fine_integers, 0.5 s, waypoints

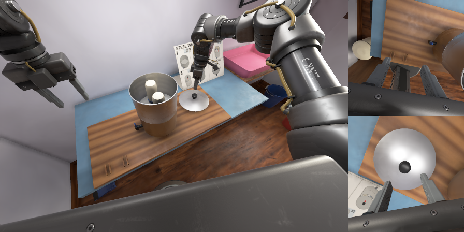R 649 -250 164, -1 0 -100, -88 48 1, 56. L 429 246 350, 0 0 -100, 30 -95 0, 60. Base. Camera 123 -14 607, 58 -11 -81, -19 -98 0
64883,-24963,16422,15937,-27010,-46,5647,42928,24583,34952,31025,4747,-84,5990,0,0,0

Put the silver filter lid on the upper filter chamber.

65086,-25212,6193,16233,-26909,32,5647,42909,24620,34966,31026,4725,-87,5990,-10,0,1
